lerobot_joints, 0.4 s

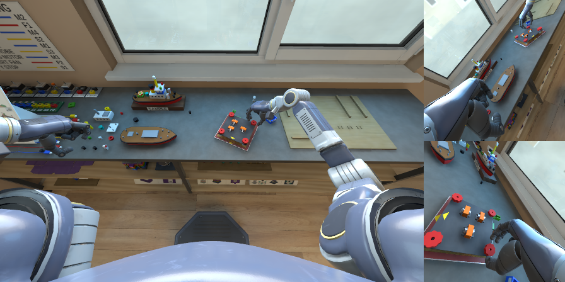R joints 46 55 -68 71 69 -63 -32, 590 -214 61, 0 0 -100, 73 69 0, 37, tips 14 21 124, 24 72 125, 6 73 125, -10 40 66, -21 39 59. L joints 102 64 -59 106 92 -94 -31, 344 420 232, 0 -1 -100, -88 48 0, 21, tips 17 -22 107, 17 -72 108, 6 -43 74, -10 -40 66, -21 -39 60. Torso joints 565. Base. Head 0 57. Camera 102 1 633, 54 0 -84, 0 -100 0
{"right_j1.pos": 46.4, "right_j2.pos": 55.0, "right_j3.pos": -68.4, "right_j4.pos": 70.6, "right_j5.pos": 68.7, "right_j6.pos": -62.9, "right_j7.pos": -31.7, "right_grip.pos": 39, "right_thumb_x.pos": 14.4, "right_thumb_y.pos": 20.7, "right_thumb_z.pos": 123.8, "right_index_x.pos": 23.7, "right_index_y.pos": 72.5, "right_index_z.pos": 125.3, "right_middle_x.pos": 6.3, "right_middle_y.pos": 73.1, "right_middle_z.pos": 124.9, "right_ring_x.pos": -9.9, "right_ring_y.pos": 39.9, "right_ring_z.pos": 65.6, "right_little_x.pos": -21.3, "right_little_y.pos": 38.8, "right_little_z.pos": 59.2, "left_j1.pos": 102.2, "left_j2.pos": 63.8, "left_j3.pos": -59.0, "left_j4.pos": 106.2, "left_j5.pos": 91.5, "left_j6.pos": -93.8, "left_j7.pos": -31.0, "left_grip.pos": 21, "left_thumb_x.pos": 17.0, "left_thumb_y.pos": -22.2, "left_thumb_z.pos": 106.6, "left_index_x.pos": 16.7, "left_index_y.pos": -72.0, "left_index_z.pos": 107.5, "left_middle_x.pos": 6.1, "left_middle_y.pos": -43.4, "left_middle_z.pos": 74.2, "left_ring_x.pos": -9.7, "left_ring_y.pos": -40.2, "left_ring_z.pos": 66.3, "left_little_x.pos": -21.4, "left_little_y.pos": -39.1, "left_little_z.pos": 59.7, "t1.pos": 565.1, "forward.pos": 0.0, "left.pos": 0.0, "turn_left.pos": 0.0, "pan.pos": 0.0, "tilt.pos": 57.3}

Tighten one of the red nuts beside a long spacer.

{"right_j1.pos": 46.1, "right_j2.pos": 54.2, "right_j3.pos": -68.4, "right_j4.pos": 69.0, "right_j5.pos": 69.4, "right_j6.pos": -62.4, "right_j7.pos": -34.7, "right_grip.pos": 32, "right_thumb_x.pos": 14.6, "right_thumb_y.pos": 24.7, "right_thumb_z.pos": 123.8, "right_index_x.pos": 23.7, "right_index_y.pos": 69.5, "right_index_z.pos": 125.3, "right_middle_x.pos": 6.3, "right_middle_y.pos": 69.1, "right_middle_z.pos": 124.9, "right_ring_x.pos": -9.9, "right_ring_y.pos": 39.8, "right_ring_z.pos": 65.1, "right_little_x.pos": -21.0, "right_little_y.pos": 39.0, "right_little_z.pos": 58.5, "left_j1.pos": 102.2, "left_j2.pos": 63.8, "left_j3.pos": -59.0, "left_j4.pos": 106.2, "left_j5.pos": 91.5, "left_j6.pos": -93.8, "left_j7.pos": -31.0, "left_grip.pos": 22, "left_thumb_x.pos": 17.3, "left_thumb_y.pos": -22.5, "left_thumb_z.pos": 106.7, "left_index_x.pos": 16.7, "left_index_y.pos": -72.1, "left_index_z.pos": 107.6, "left_middle_x.pos": 6.1, "left_middle_y.pos": -43.2, "left_middle_z.pos": 74.7, "left_ring_x.pos": -9.8, "left_ring_y.pos": -40.5, "left_ring_z.pos": 66.7, "left_little_x.pos": -21.1, "left_little_y.pos": -38.4, "left_little_z.pos": 58.9, "t1.pos": 565.1, "forward.pos": 0.0, "left.pos": 0.0, "turn_left.pos": 0.0, "pan.pos": 0.0, "tilt.pos": 57.3}
